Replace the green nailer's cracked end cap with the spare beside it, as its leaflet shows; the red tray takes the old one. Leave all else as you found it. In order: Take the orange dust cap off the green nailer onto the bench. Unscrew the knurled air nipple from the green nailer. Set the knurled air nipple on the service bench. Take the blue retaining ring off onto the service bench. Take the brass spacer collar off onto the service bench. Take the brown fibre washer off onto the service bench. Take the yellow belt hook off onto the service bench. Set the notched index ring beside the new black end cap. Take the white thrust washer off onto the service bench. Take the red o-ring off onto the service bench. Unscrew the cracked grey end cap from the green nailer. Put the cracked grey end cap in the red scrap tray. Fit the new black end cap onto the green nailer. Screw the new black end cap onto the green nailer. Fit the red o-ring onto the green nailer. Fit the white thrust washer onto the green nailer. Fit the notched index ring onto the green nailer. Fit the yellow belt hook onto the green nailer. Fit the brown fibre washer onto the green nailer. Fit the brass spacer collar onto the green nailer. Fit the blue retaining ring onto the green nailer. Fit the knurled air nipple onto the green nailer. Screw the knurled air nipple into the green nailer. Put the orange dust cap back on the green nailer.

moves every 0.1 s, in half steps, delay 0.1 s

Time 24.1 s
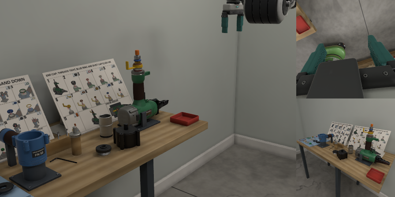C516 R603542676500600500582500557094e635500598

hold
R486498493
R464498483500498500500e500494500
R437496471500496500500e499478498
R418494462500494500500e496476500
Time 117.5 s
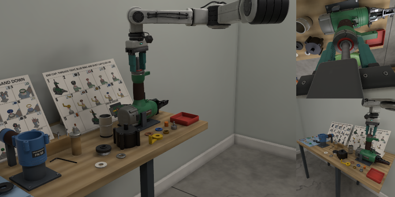C516 R487575622500600500567500575051e572519608

R500502500500500500460
R499502498500500500460
R499502498500500500462
hold
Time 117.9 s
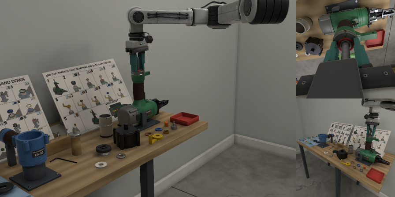C516 R487575622500600500567500575035e572519608

R500498500
R500482500
R500462500e503472503
R502442499
R501432497
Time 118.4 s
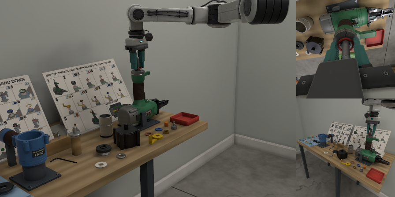C516 R487570622500600500567500575035e572514609

R499438498
R500454500
R500476500
hold
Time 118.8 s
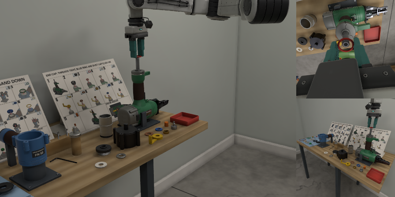C516 R487559622500600500567500575035e572510609

R500498500
hold
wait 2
R490498476
R476498449e483498496
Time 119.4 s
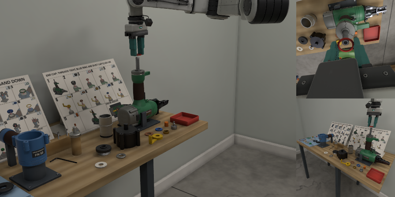C516 R487558622500600500567500574035e571510609

R465504424e469500494
R458512409e461506491
R455524402e458516488
R458534403e452518486
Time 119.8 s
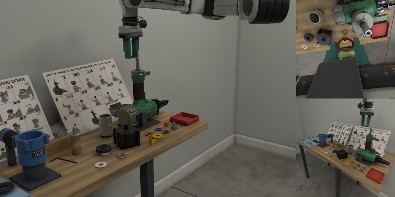C516 R479560605500600500567500575035e563511607

R460548408
R460556413
R461560415
R461564416
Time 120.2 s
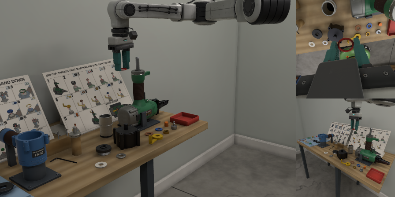C516 R470571586500600500567500575035e553518603

R461564416e448532470
R461564416
R463564416
R464564418
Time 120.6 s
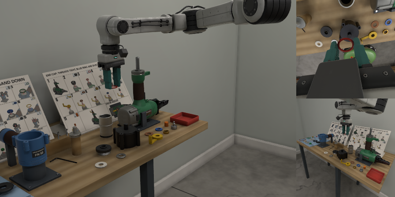C516 R461586565500600500567500575035e541526595

R462562418
R461562416e448532451
R461564416e448530446
R461564416e448532440
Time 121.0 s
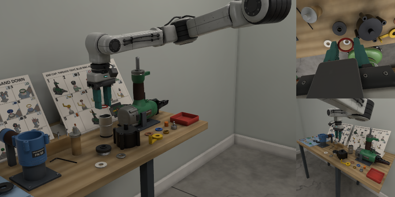C516 R454598550500600500567500575035e530533584

R463564416e450534437
R464562418e453532433
R462564418e455530426
R463568420e457530421
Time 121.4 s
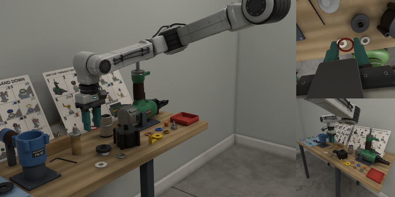C516 R446612532501600500567500575035e519540569

R470578432e466534423
R478584449e475538428
R485576470e486534443
R494562485e496528460
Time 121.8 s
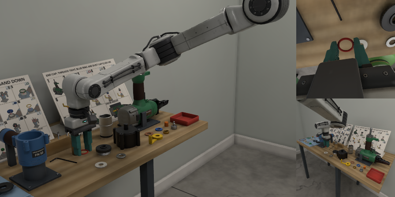C516 R439631518501600500567499575035e513547554

R498544496e501518478
R500528500
R499512503
hold
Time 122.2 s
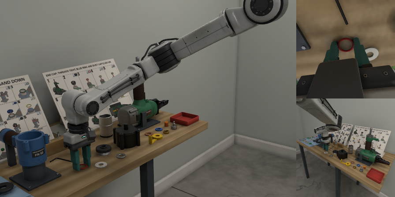C516 R439638518500600500567500575035e513550550

hold
R500502500
R500502500500500500516
hold
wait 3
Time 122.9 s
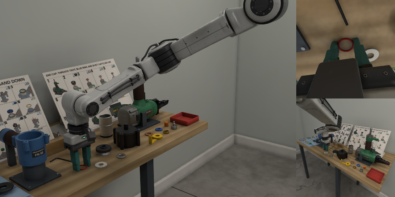C516 R439638518500600500567500575044e513550550

hold
R503498501
R503476503
R503450507500502500521
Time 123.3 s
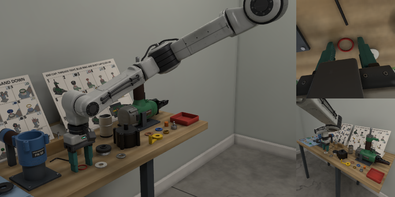C516 R439636518500600500566500575051e513549552

R508424523500508500500
R517414538500514500500e518466566
R527416556500520500500e527466578
R532426569499526498500e538472577
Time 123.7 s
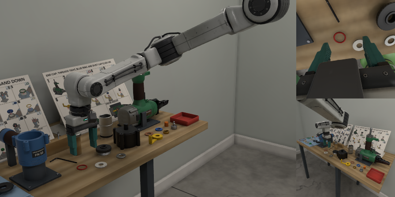C516 R443619526499600500573500568072e517543565

R535432576499530498500e545478572
R537434580499530498500e547476569
R539436579499528498500e548476564
R537434580500528500500e548476560
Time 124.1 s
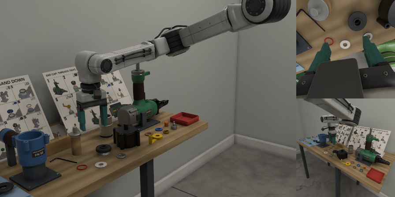C516 R450605542500600500586500551072e527538580

R536434578500528500500e548474555
R536434578499528498500
R536434578499528498500
R536436578499528498500
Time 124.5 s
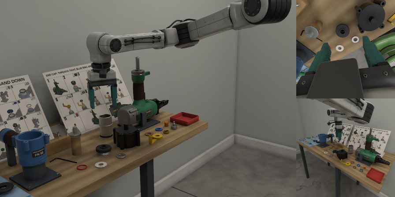C516 R458591559500600500595500532072e538533591

R536436578502528499500e545466539
R536434578502528499500
R536434578500528500500
R536436578499528498500
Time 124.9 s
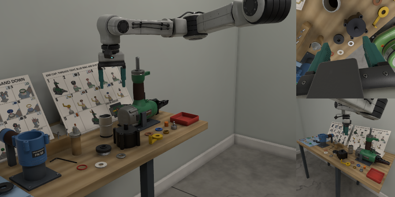C516 R466577576499600500599501511072e549527599

R536434578499528498500
R536434578500528500500e545446528
R538438582500530500500e545428528
R539442584500532500500e545444522
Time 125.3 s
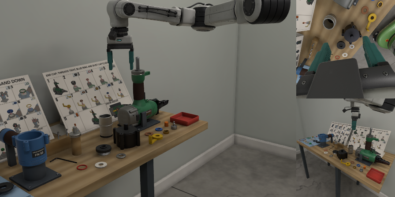C516 R474563593500600500599500490072e559516605

R540454587500530500500e542466517
R542464591500530500500e543478514
R542480591500528500500e540486511
R539494584502526499500
